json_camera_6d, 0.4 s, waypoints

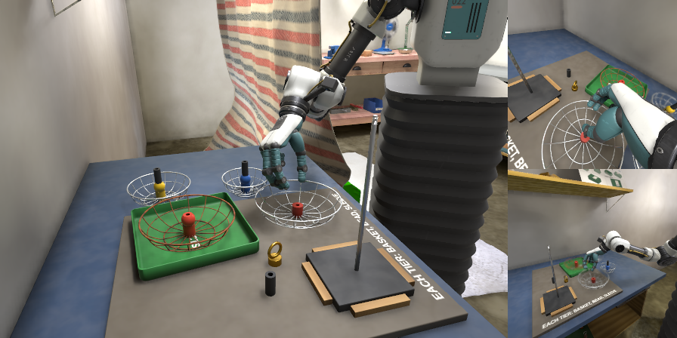R 80 22 733, 25 97 7, -81 25 -54, 36, tips 15 21 124, 24 72 125, 6 72 125, -10 40 66, -22 39 59. Base. Camera 1290, -2 -92 -40
{"arm": {"position": [0.080, 0.022, 0.733], "rotation": [0.537, -0.084, -0.840, -0.805, 0.248, -0.539], "gripper": 0.036, "thumb": [0.015, 0.021, 0.124], "index": [0.024, 0.072, 0.125], "middle": [0.006, 0.072, 0.125], "ring": [-0.010, 0.040, 0.066], "little": [-0.022, 0.039, 0.059]}, "base": [0.000, 0.000, 0.000]}

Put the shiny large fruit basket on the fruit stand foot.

{"arm": {"position": [0.093, 0.045, 0.768], "rotation": [0.548, -0.086, -0.832, -0.796, 0.254, -0.550], "gripper": 0.036, "thumb": [0.015, 0.021, 0.124], "index": [0.024, 0.072, 0.125], "middle": [0.006, 0.072, 0.125], "ring": [-0.010, 0.041, 0.066], "little": [-0.022, 0.039, 0.059]}, "base": [0.000, 0.000, 0.000]}
